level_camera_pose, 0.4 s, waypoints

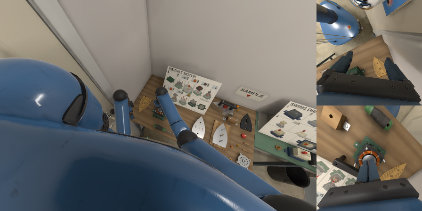R 18 797 383, 0 100 0, -93 0 -38, 8. L -208 746 327, 0 100 0, -47 0 88, 94. Base. Camera 903, 0 89 46, 100 0 0
R505699346500600500407500462008 L448687332500600500453500588094 B500500500

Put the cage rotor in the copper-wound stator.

R505701346500600500407500462000
